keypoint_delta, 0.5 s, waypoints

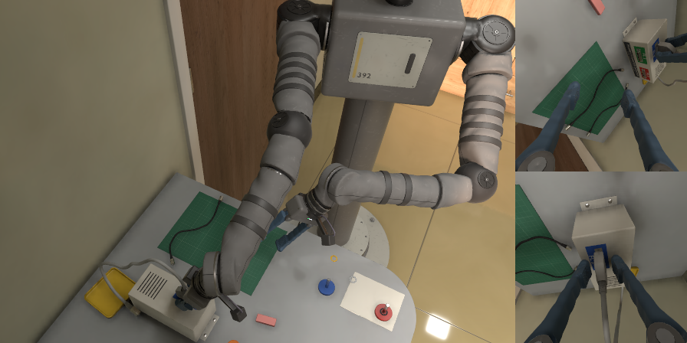R -154 1042 439, -38 90 20, -47 0 -88, 36. L 39 1037 582, -63 76 -17, -74 -65 -18, 72. Camera 1154, 1 79 61, 100 -1 0

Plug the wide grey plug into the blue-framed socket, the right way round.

R513474495499500499499499499 L500500500
